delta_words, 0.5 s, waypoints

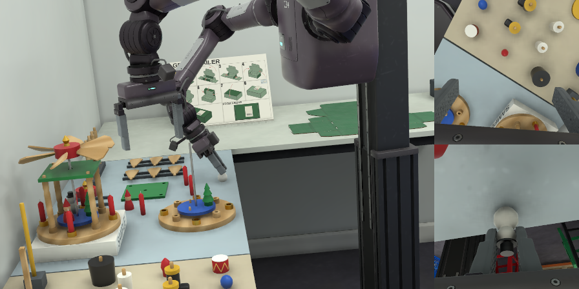R -40 609 1944, 50 86 -5, 10 0 99, 21. L -162 328 1300, 0 100 0, -86 0 -51, 110. Base. Camera 649, -2 26 96, 100 9 0

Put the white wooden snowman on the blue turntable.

R left 5 up 24 near 12 cw 4 tipleft 1 close 21 L right 0
